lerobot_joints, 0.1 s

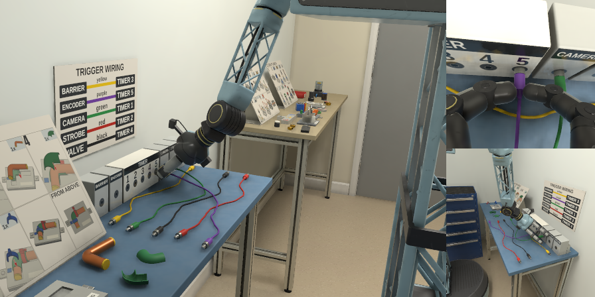R joints 64 88 21 102 -26 -40 46, 617 -364 902, 70 -13 -70, -6 -99 12, 7, tips 0 -17 158, 30 126 156, 0 13 161, -30 126 155. Torso joints 913. Camera 48 921 1350, 28 -93 -25, -95 -30 6
{"j1.pos": 63.7, "j2.pos": 88.5, "j3.pos": 20.9, "j4.pos": 102.4, "j5.pos": -25.7, "j6.pos": -40.4, "j7.pos": 46.2, "grip.pos": 4, "thumb_x.pos": 0.0, "thumb_y.pos": -17.1, "thumb_z.pos": 158.0, "index_x.pos": 30.3, "index_y.pos": 125.7, "index_z.pos": 155.8, "middle_x.pos": 0.0, "middle_y.pos": 13.0, "middle_z.pos": 161.2, "ring_x.pos": -30.3, "ring_y.pos": 126.3, "ring_z.pos": 155.3, "t1.pos": 913.1}

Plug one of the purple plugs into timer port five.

{"j1.pos": 63.2, "j2.pos": 88.6, "j3.pos": 21.3, "j4.pos": 101.5, "j5.pos": -25.4, "j6.pos": -39.8, "j7.pos": 46.5, "grip.pos": 0, "thumb_x.pos": 0.0, "thumb_y.pos": -5.8, "thumb_z.pos": 150.2, "index_x.pos": 30.3, "index_y.pos": 125.8, "index_z.pos": 155.7, "middle_x.pos": 0.0, "middle_y.pos": -7.1, "middle_z.pos": 149.0, "ring_x.pos": -30.3, "ring_y.pos": 126.6, "ring_z.pos": 155.0, "t1.pos": 913.0}
